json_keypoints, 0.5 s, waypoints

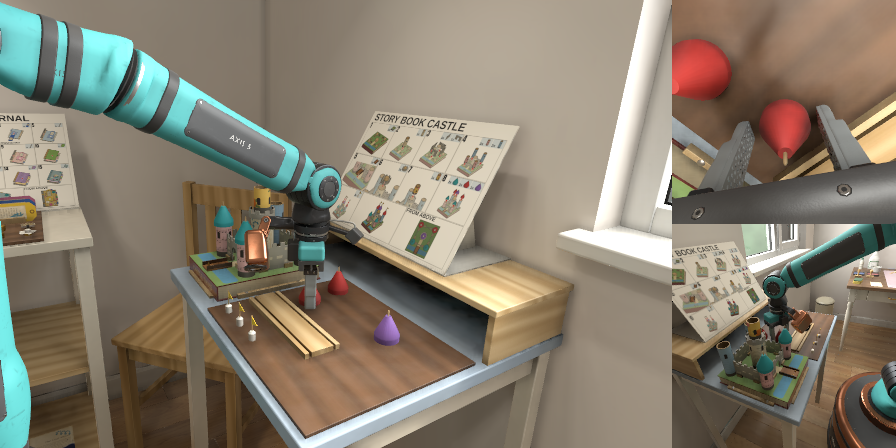R 531 242 21, 0 0 -100, -22 -98 0, 58. Camera 335 -547 415, 28 91 -29, 96 -28 4
{"arm": {"points": [530.6, 241.9, 140.6, 539.4, 279.5, 20.5, 522.1, 203.6, 20.7]}}

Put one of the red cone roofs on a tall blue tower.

{"arm": {"points": [529.9, 242.3, 140.5, 538.2, 275.3, 20.5, 522.7, 208.4, 20.6]}}
